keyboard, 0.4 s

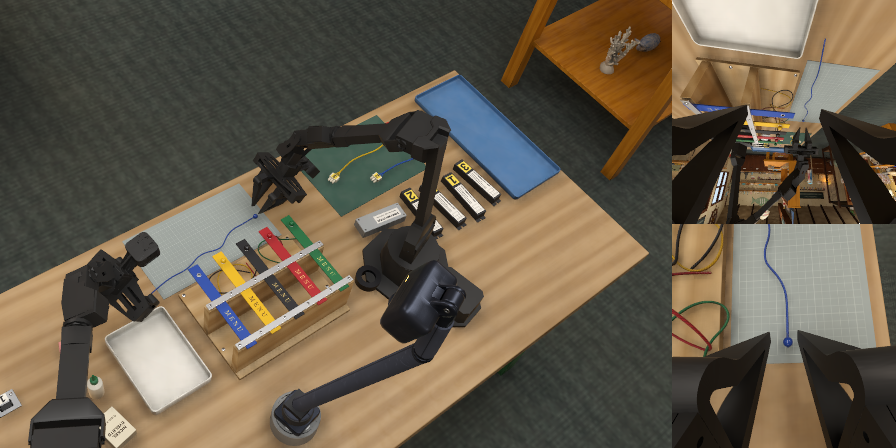R 52 1494 1086, -41 85 -34, -63 1 77, 25. L -161 1353 756, 42 82 40, -68 0 73, 66. Camera 2343, 13 81 57, 99 -15 0

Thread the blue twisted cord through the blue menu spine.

R> a1 f2 w1
